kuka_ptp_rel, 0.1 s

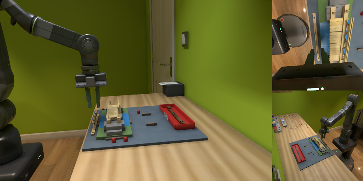R joints -7 15 98 0 67 -83, 438 -21 946, 0 0 -100, 100 0 0, 21. Torso joints 348. Base. Camera 529 -765 1148, 10 97 -21, 99 -11 -4

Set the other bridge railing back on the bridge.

PTP_REL {A1 0.06, A2 0.58, A3 0.58, A4 -0.01, A5 -1.24, A6 0.12}
